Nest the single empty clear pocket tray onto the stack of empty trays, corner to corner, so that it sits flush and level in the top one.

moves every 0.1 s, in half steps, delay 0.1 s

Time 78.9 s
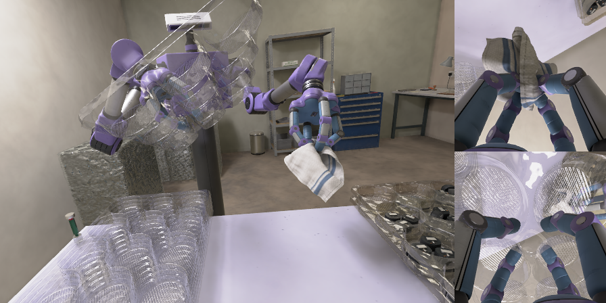C517 R468523412559574468556434449049t500467677i534500678m502535678r466502678 L550547388477569431596526493008t500516675i509500671m503488673r489501672

R454506492478508522500t499504499i489500496m500486494r514503494 L442544484496512518500
R454502492478508522500 L445550487498510516500
R454500492478508522500 L450554493501508515500
R453498494478508522500i488501495m498486494r514501494 L455558497504506514500
R451496494476508521500 L460554499503506510500
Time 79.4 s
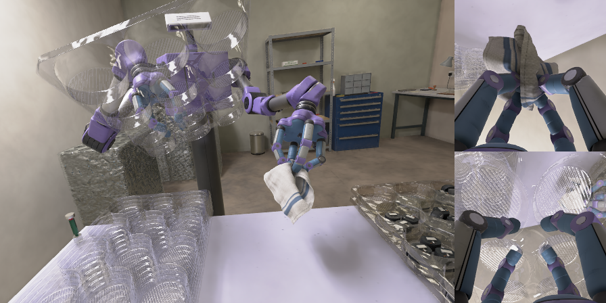C517 R455525409540576449566438458049t500467677i535499678m502535678r466502678 L535561385461563433590540485008t500516675i509500671m503488673r489501672

R451494494475510523500 L466546501504504508500
R453492494478510522500 L476534502
R455490495480510521500 L485520501501502503500
R457490496481510519500i488503495m497485493 L493508502
R465488498481508517500
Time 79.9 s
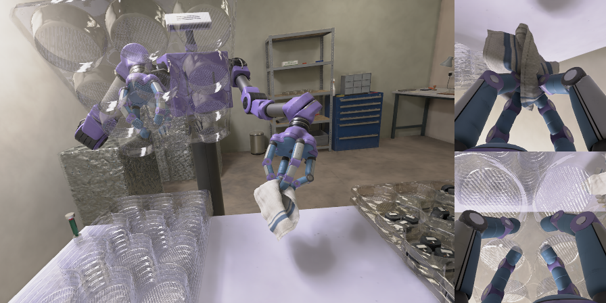C517 R442523407519571432575444463049t500467677i534499678m502535678r466502678 L529569385456563435588544483008t500516675i509500671m503488673r489501672

R475490500487506512500 L500500500
R485494499491504507500
R494498498r514500494
R498498499
hold
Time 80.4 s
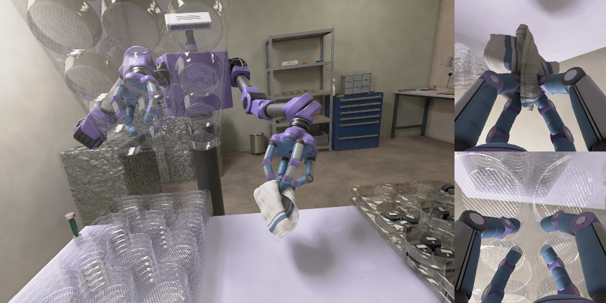C517 R437521406512567427577447465049t500467677i534500678m502535678r466502678 L529569385456563435588544483008t500516675i509500671m503488673r489501672

hold
Ri488504495m496485493r514499494
hold
hold
hold
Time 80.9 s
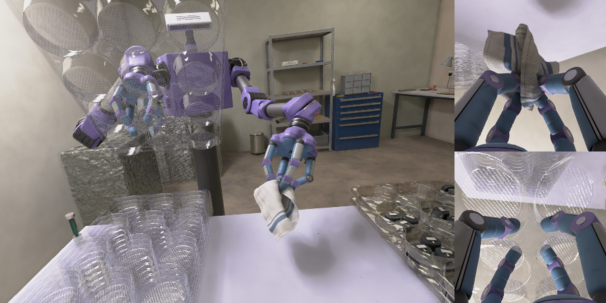C517 R437521406512567427577447465049t500467677i534500678m501535678r466501678 L529569385456563435588544483008t500516675i509500671m503488673r489501672

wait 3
L501506503502500501500
L502514505
L505526510504500499500
L505538515505498498500
Rt500503499i489505495m496484493 L507548517505498498500
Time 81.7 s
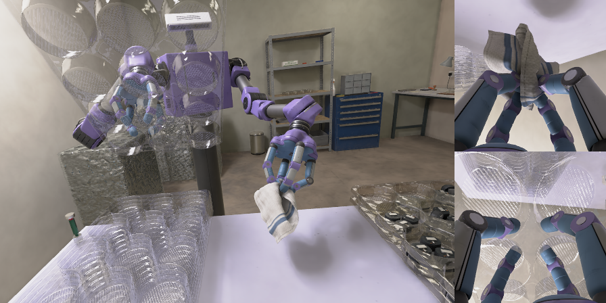C517 R437521406512567427577447465049t500467677i534500678m501535678r466501678 L529573387457564437588544484008t500516675i509500671m503488673r489501672

L509556518505498498500
L511558517506498496500
L512558515505498493500
L509560510503500492500
L505562504501500492500
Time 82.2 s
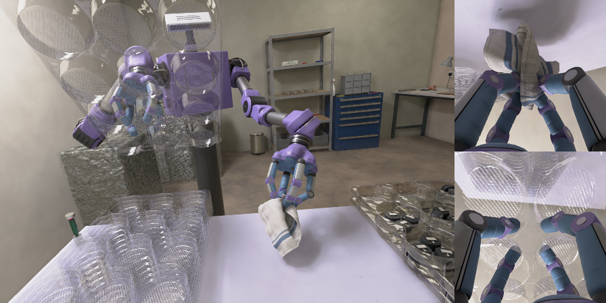C517 R437521406512567427577447465049t500466677i534501678m500535678r465501678 L532588391460569439590541488008t500516675i509500671m503488673r489501672

L501554498500498494500
L495546496501496496500
L495530496
L497518497501498498500i475500481m497528479
L498510499t500489492i487500490m497516488r516499489
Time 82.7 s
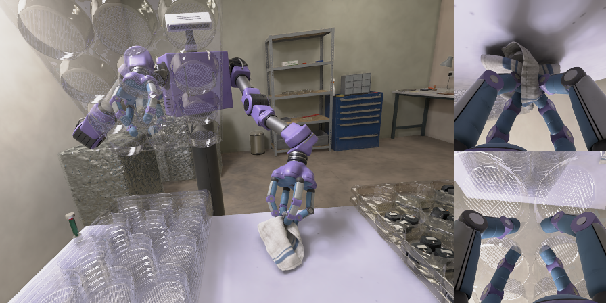C517 R437521406512567427577447465049t500466677i534501678m500535678r465501678 L532600390464570439592538489008t500516675i509500671m503488673r489501672

L498502499t500508500i511500502m497492500r491499501
Lt500522504i528500507m497474506r474499506
Lt500524504i532499508m497471506r470499507
Li523500506m499477506r476500506
Lt500506501i510500502m500491502r490500502
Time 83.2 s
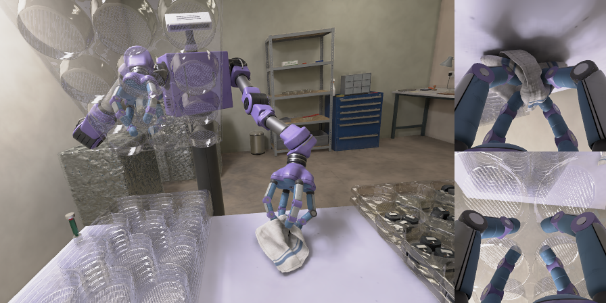C517 R437521406512567427577447465049t500466677i534501678m500535678r465501678 L531601390464571439592538490053t500538678i535500678m500465678r465500678

Li502500501r498500501
Lt500504500i505500500m500495500r496500500
L501494503
Ri490504496m497484492r516501492 L502484505500502500500t500505500i506500500m500495500r495500500
L505472515502502501500t500515500i515500500m500485500r485500500
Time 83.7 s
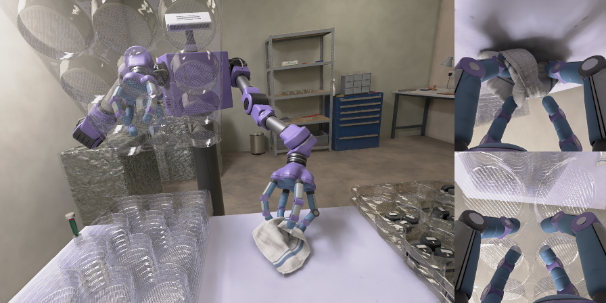C517 R437521406512567427577447465049t500466677i534501678m500535678r465501678 L532600391464571439592538490069t500544679i543500679m500456679r456500679

L510460525504502501500t500515500i516500500m500485500r484500500
L517450536
L525444543503502499500i506500500
L529444544503500497500
L532442541501498496500m500499500
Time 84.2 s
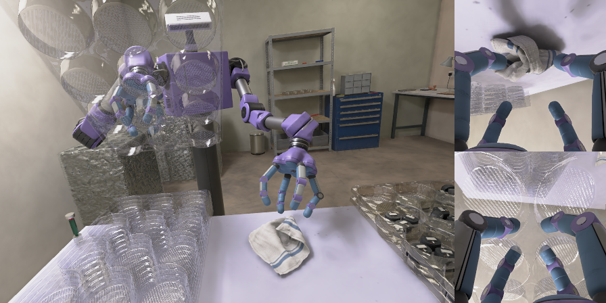C517 R437521406513567427577447465049t500466677i534501678m500534678r466501678 L536587399464572441592537489099t500559679i560500679m500441679r440500679

L535444540501496496500
L539444539499494496500
L544448539500494494500
L547454540500494494500
L549456541500494494500
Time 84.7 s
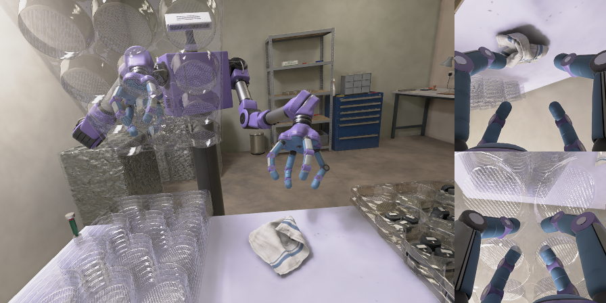C517 R437521406513567427577447465049t500466677i534501678m500534678r466501678 L547572410471574439595532494100t500560679i560500679m500440679r440500679

L551458541498494493500
L547462536498494493500
L539468527500494494500
L528476516499496496500
L516484508
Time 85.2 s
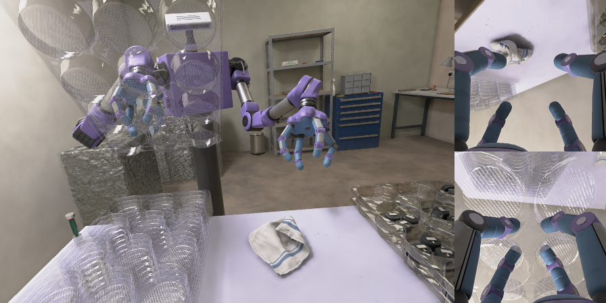C517 R437521406513567427577447465049t500466677i534501678m500534678r466501678 L559562420480575437596526500100t500560679i560500679m500440679r440500679

L507494505
hold
hold
hold
R510500497501500498500 L508498501499498497500
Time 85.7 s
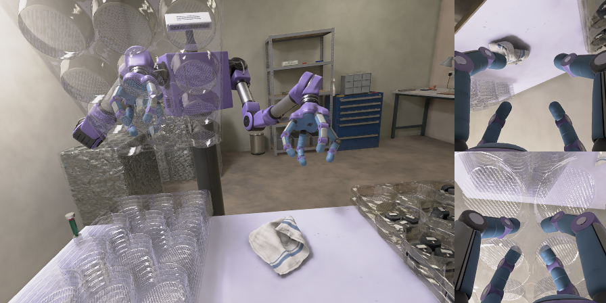C517 R437521406512567427577447465049t500466677i534501678m500534678r466501678 L560561421480575436597526500100t500560679i560500679m500440679r440500679

R521500495 L516498503
R532502492503500499500 L523498506501498498500
R537504492504500499500 L526498509501496496500
R539506490504500499500 L528496510499496496500
R544506490504500499500 L532496511499496496500
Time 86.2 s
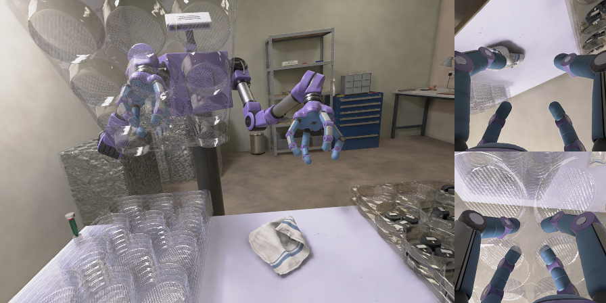C517 R445523404513571430577449463049t500466677i534501678m500534678r466501678 L566561422484575436597523503100t500560679i560500679m500440679r440500679

R553510489506498500500 L538496513500496494500
R557512488506498500500 L543496515500496494500
R562514488507500498500 L547494517500496494500
R575518486509500499500 L559490521499494491500
R589524482511498500500 L567486526500492489500
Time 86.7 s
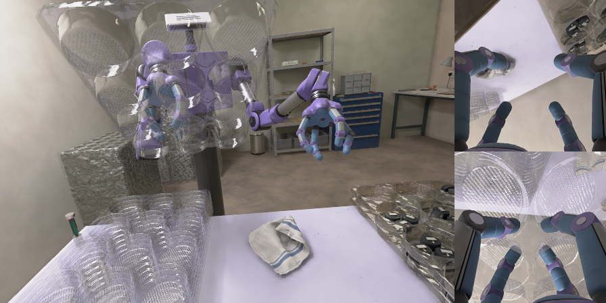C517 R461527400514577437578453460049t500466677i534501678m500534678r466501678 L579559427492576435598517507100t500560679i560500679m500440679r440500679

R593528482513498500500 L570486529500492489500
R591530483511498500500 L569484528500492489500
R588532484511498500500 L569484528501492490500
R590536485511498500500t500502500i490503497m497483492 L568482530502492488500
R590536485511500500500 L567480532500492487500
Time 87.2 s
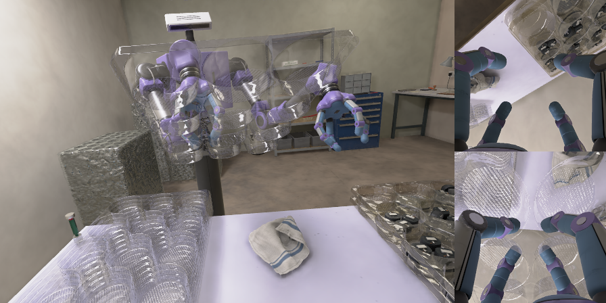C517 R486537396514585449580460455049t500466677i534501678m500534678r466501678 L598555435504576436599506514100t500560679i560500679m500440679r440500679

R589536487511500500500 L565478533500492487500
R589538489511498500500 L565478533500492489500
R586542490511498500500 L562476534500492489500
R584546491511500500500 L561474536500492487500
R581550492511500500500 L560474536500492487500
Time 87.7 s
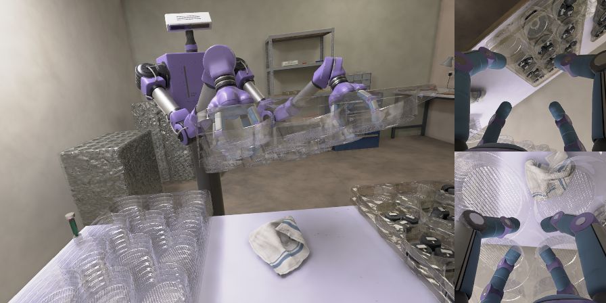C517 R510548394512591460581468451049t500466678i534501678m500534678r466500678 L615548444518575437598495522100t500560679i560500679m500440679r440500679

R574560494509498499500t500503499i490503496r515502493 L551476531501494490500
R560570498506498500500 L542480525501496492500
R538584501 L528486516500496494500
R518592502499498497500 L516492510
R506598502498498495500 L507496505
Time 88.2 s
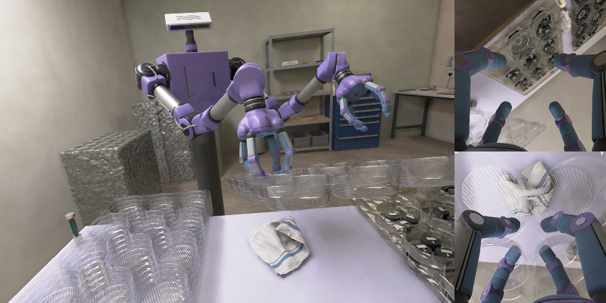C517 R524568395510594467583474450049t500466677i534501678m500534678r465501678 L625544450525574438596489525100t500560679i560500679m500440679r440500679

R502596501498498495500
R500590500497496497500
R499578497494496498500
R499558491491496497500
R495540483487496495500
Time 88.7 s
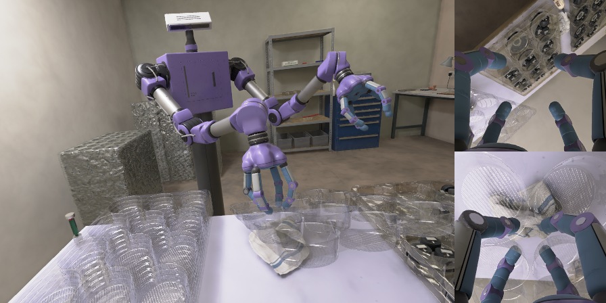C517 R524590394512593466584472454049t500466677i534501678m500534678r465501678 L625544450525574438596489525100t500560679i560500679m500440679r440500679

R493522476483494494500
R490508473479494493500
R489494471475494491500
R489488471474496491500
R487486470474496491500
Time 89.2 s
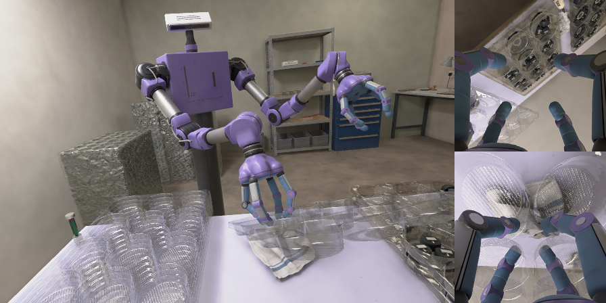C517 R523592386519585451584460464049t500466677i534501678m500534678r465501678 L625544450525574438596489525100t500560679i560500679m500440679r440500679

R487488470474496491500
R487488470475498491500
R487490470477498492500
R488490468479498493500
R488494468481498493500
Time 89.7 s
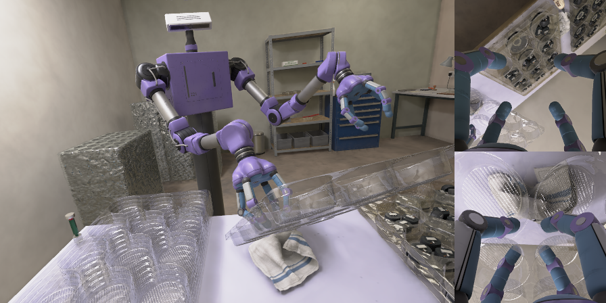C517 R519589378526572436582449475049t500466677i534501678m500534678r465501678 L625544450525574438596489525100t500560679i560500679m500440679r440500679

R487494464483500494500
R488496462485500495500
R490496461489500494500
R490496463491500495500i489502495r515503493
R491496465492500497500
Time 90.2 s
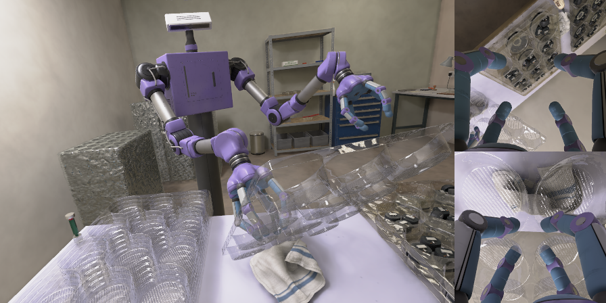C517 R517588367528564429581444481049t500466678i534500678m500534678r465501678 L625544450525574438596489525100t500560679i560500679m500440679r440500679

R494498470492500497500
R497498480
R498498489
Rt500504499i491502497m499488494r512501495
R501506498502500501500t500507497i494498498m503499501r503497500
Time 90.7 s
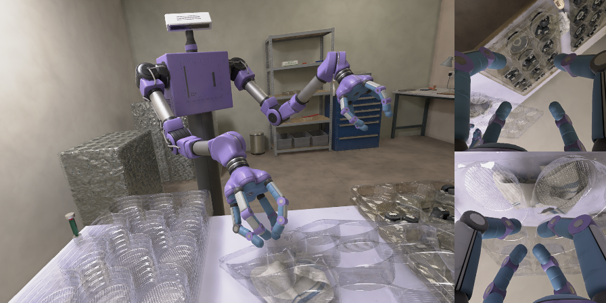C517 R516587362529562427580442483031t500469677i524502674m497519671r479503672 L625544450525574438596489525100t500560679i560500679m500440679r440500679

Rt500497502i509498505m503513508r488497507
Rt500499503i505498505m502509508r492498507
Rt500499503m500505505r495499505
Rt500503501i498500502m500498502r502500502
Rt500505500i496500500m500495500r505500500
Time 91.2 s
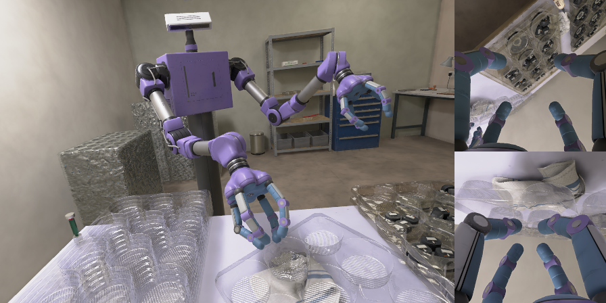C517 R516588362529562427580443483038t500470679i528500679m500528679r471500679 L625544450525574438596489525100t500560679i560500679m500440679r440500679

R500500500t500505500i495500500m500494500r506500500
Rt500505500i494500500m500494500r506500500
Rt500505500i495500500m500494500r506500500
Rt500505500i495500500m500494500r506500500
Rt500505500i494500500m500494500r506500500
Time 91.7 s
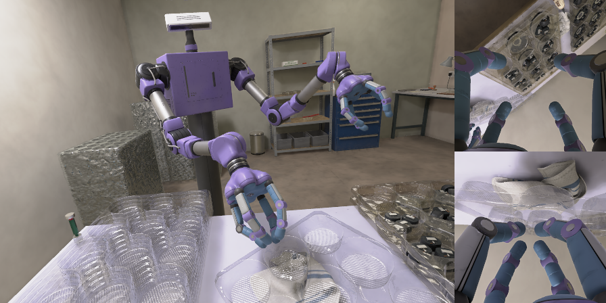C517 R516588362529562427580443483022t500478679i521500679m500520679r480500680 L625544450525574438596489525100t500560679i560500679m500440679r440500679

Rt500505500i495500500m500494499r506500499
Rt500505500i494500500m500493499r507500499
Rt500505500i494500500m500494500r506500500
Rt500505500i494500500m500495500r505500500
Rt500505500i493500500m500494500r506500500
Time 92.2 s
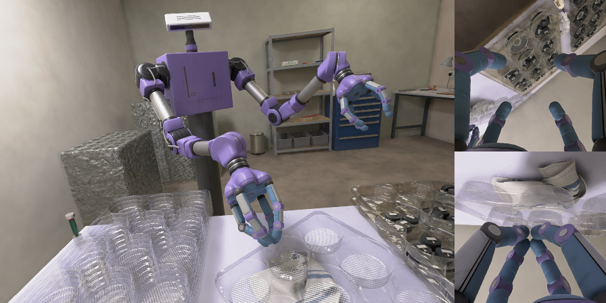C517 R516588362529562427580443483007t500486679i513500680m500512680r487500680 L625544450525574438596489525100t500560679i560500679m500440679r440500679

Rt500505500i493500499m500494499r507500499
R499500502502500501500t500489499i511500498m500512498r488500498
R500498506508498501500t500480500i521500497m500527500r479500497
R500494513514496503500t500477499i524500498m500528501r476500498
R499494515520494503500t500484500i519500501m500518500r481500501
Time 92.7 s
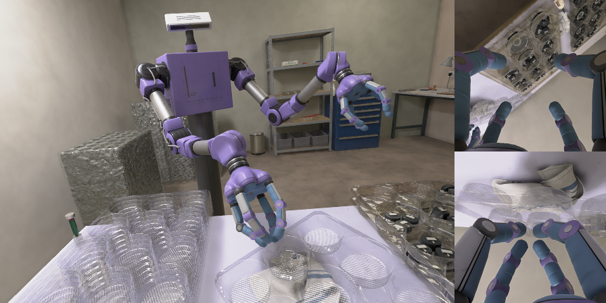C517 R516588363529567431581445481042t500470679i528500678m500531680r472500678 L625544450525574438596489525100t500560679i560500679m500440679r440500679

R499496515522492504500i510500501
R497498514524492504500
R497500514528492505500
R500500513528492505500
R500502513528492505500
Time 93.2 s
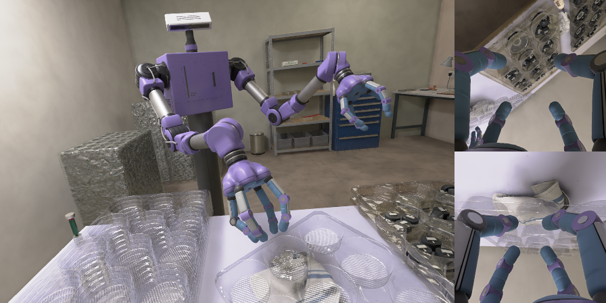C517 R516588368530581450585453475056t500462679i538500679m500538679r462500679 L625544450525574438596489525100t500560679i560500679m500440679r440500679

R497504514528492504500
R497504514528492504500
R499506515526494505500
R500506513520494505500
R499508510516494503500
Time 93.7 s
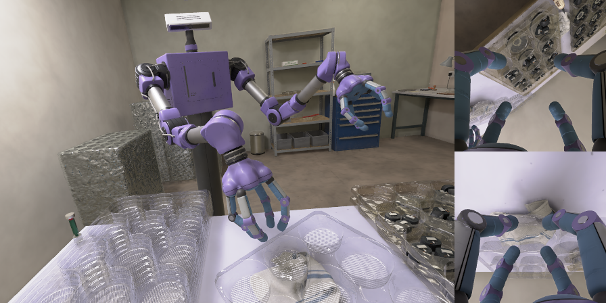C517 R515590373529591472588463471056t500462679i538500679m500538679r462500679 L625544450525574438596489525100t500560679i560500679m500440679r440500679

R498506506512496502500
hold
hold
hold
hold
R503510497t500506500i495500500m500494500r506500500
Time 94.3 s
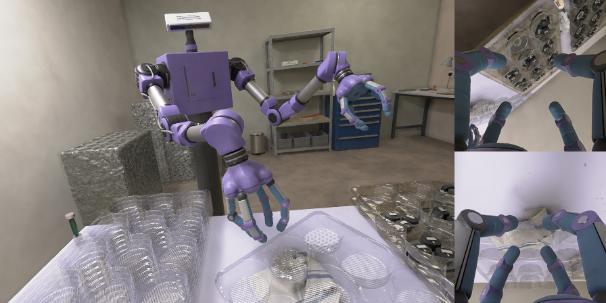C517 R515590373529593477589465471056t500462679i538500679m500538679r462500679 L625544450525574438596489525100t500560679i560500679m500440679r440500679

R508520494
R512530489t500503500i498500500m500498500r502500500
R513536488t500504499i494500498m500494498r506500498
R510534491t500501500i498500500m500499500r501500500
R508528494m500499500
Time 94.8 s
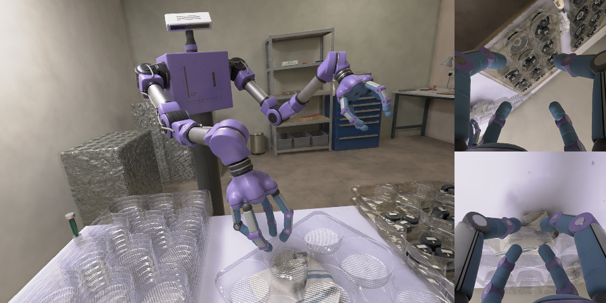C517 R518598371529593477589465471042t500469679i531500678m500531678r469500678 L625544450525574438596489525100t500560679i560500679m500440679r440500679

R506522496
R505518498
R503510499
hold
hold
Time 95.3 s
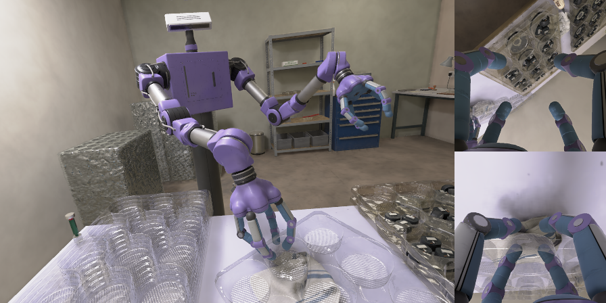C517 R519602371529593477589465471044t500468679i532500679m500531679r468500679 L625544450525574438596489525100t500560679i560500679m500440679r440500679

Rt500506500i495500500m500495500r506500500
hold
Rt500506500i494500500m500495500r506500500
Rt500506500i494500500m500495500r506500500
Rt500506500i494500500m500495500r506500500
Rt500506500i494500500m500495500r506500500
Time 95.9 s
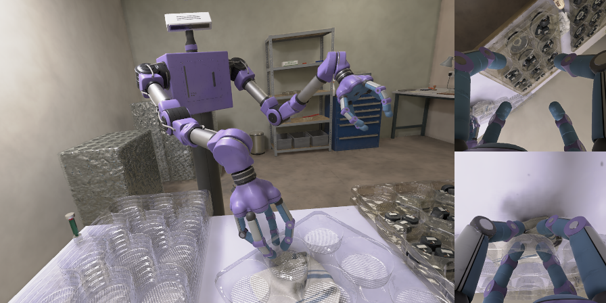C517 R519602371529593477589465471029t500477679i525500679m500525679r476500680 L625544450525574438596489525100t500560679i560500679m500440679r440500679

Rt500506500i494500500m500495500r507500500
Rt500506500i494500500m500495500r507500500
Rt500506499i494500499m500494499r507500499
Rt500501499i493500499m500494500r508500499
Ri494500500m500495500r508499499
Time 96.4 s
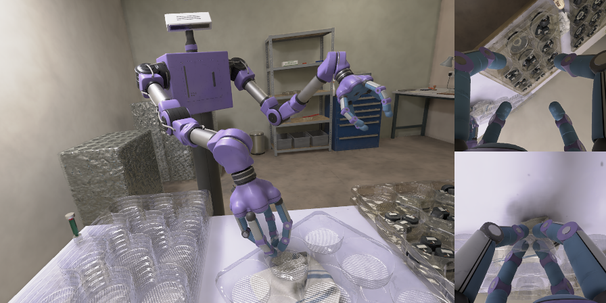C517 R519602371529593477589465471014t500484680i516500679m500518679r483501680 L625544450525574438596489525100t500560679i560500679m500440679r440500679

Ri495500500m500495500r508499498
Ri500500499m500499499r509499498
Rt500506498i493501496m500494497r509500495
Rt500509495i488501492m500489493r514500491
Rt500512493i483501490m500485491r517500488
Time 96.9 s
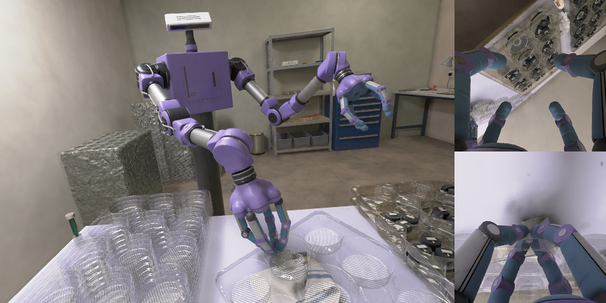C517 R519602371529593477589465471011t500484679i513499679m500515679r487501681 L625544450525574438596489525100t500560679i560500679m500440679r440500679

Rt500509495i488501493m500488493r515499491
R500498500t500506497i491501495m500491495r512499493
Ri492501496
hold
Ri492502496
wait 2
R500494500502500501500
R500488500504500501500
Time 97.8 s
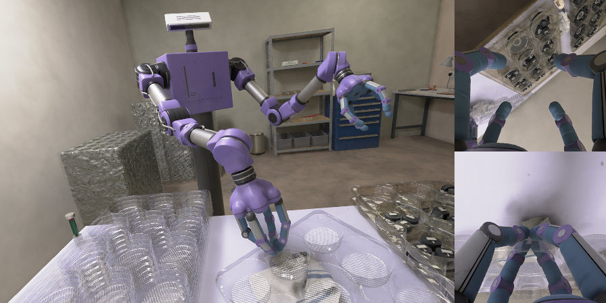C517 R519602371529593477589465471008t500485678i511499678m500513678r488501680 L625544450525574438596489525100t500560679i560500679m500440679r440500679

R502478501506500502500
R502470505507502505500
R504460508509502505500i491502495r513498493
R507458511509504503500t500508496i489502494m501489494r515498492
R509462512509506503500t500509495i488502493m501488493r516498491
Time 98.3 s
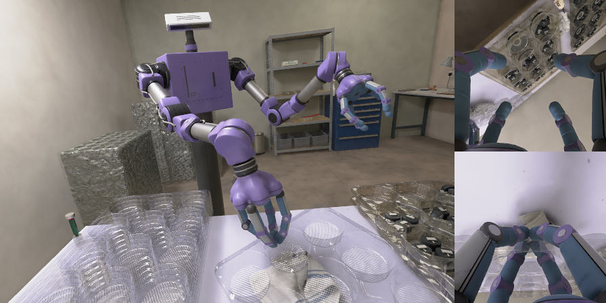C517 R519594372526595481589469467008t500486678i511499678m500513678r488501680 L625544450525574438596489525100t500560679i560500679m500440679r440500679

R510468514509508505500i487503493m500487493r517498490
R510476514508510503500
R508482513506512502500
R509484512506512502500
R509484512506512500500
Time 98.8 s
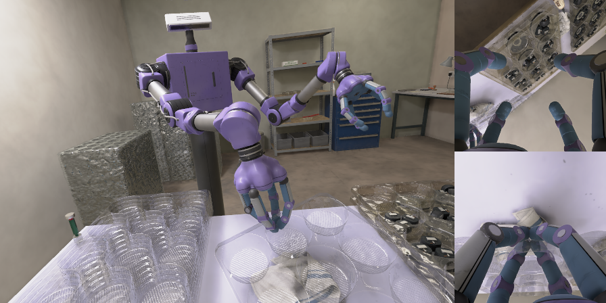C517 R522588375522596485587473458007t500486678i511499678m500513678r488501679 L625544450525574438596489525100t500560679i560500679m500440679r440500679

R506486513506512500500
R505488515504512499500
R507486515504514499500
R507486515504514499500
R507486515504512499500
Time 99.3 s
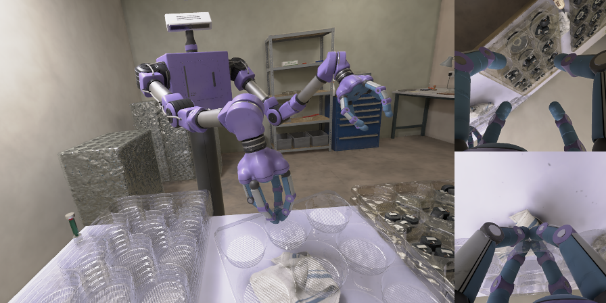C517 R523584379520597486581475447007t500487678i512499678m500513678r488501679 L625544450525574438596489525100t500560679i560500679m500440679r440500679

R505488517506512500500
R505488517504512499500i487504492
R505488517504514499500
R505490517504514499500
R505488515503512497500
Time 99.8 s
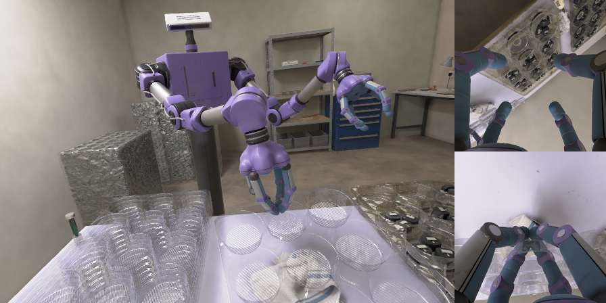C517 R525581383518597487574478437007t500487678i511499678m500513678r488501679 L625544450525574438596489525100t500560679i560500679m500440679r440500679

R503492516503510497500
R502494513503510499500
R502494507503508499500
R501496504
hold
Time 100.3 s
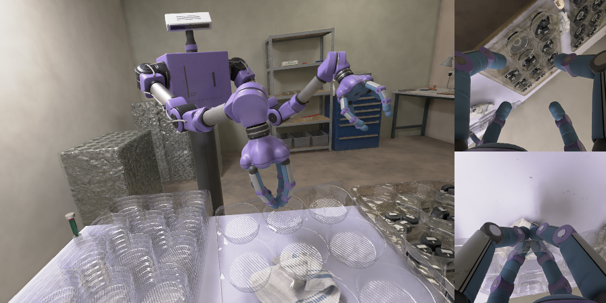C517 R525579387518597487569478431007t500487678i511499678m500513678r488501679 L625544450525574438596489525100t500560679i560500679m500440679r440500679

R501500503i487505492r516497490
hold
R500500500
hold
R499496504503502499500
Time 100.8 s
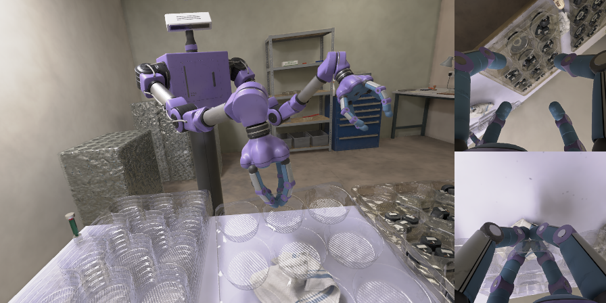C517 R526579387518598487569478431007t500487678i511499678m500513678r489501679 L625544450525574438596489525100t500560679i560500679m500440679r440500679

R498494512
R498490525503504497500
R496488535505506498500
R495486545504506499500
R495490551504506499500
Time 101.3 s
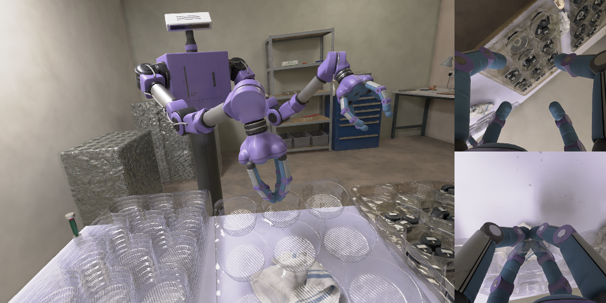C517 R525576393518598488566479428006t500487678i511499678m500513678r489501679 L625544450525574438596489525100t500560679i560500679m500440679r440500679

R495496556504506499500
R497500556504504499500t500507496i487506492r516497491
R497504556504502499500
R497508552504502499500
R500522542
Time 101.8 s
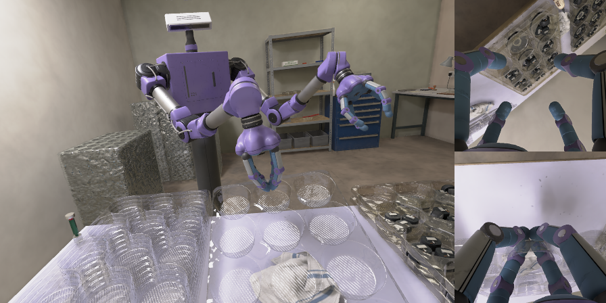C517 R523576408518598489564480425007t500487677i511499678m500513678r488501679 L625544450525574438596489525100t500560679i560500679m500440679r440500679

R501538532504500499500
R501550522
R500554513505500498500
R501556509
R500554506504500499500
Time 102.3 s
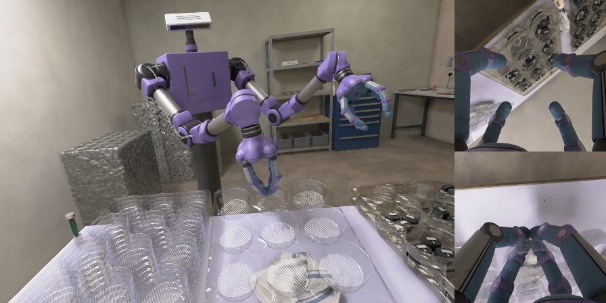C517 R523587414518598492563482425007t500487677i513499679m500513678r488501679 L625544450525574438596489525100t500560679i560500679m500440679r440500679

R500550506i484507491m500486492r516496491
R501544504
R501538504503500497500
R501532503i483509490r516495491
R499526502
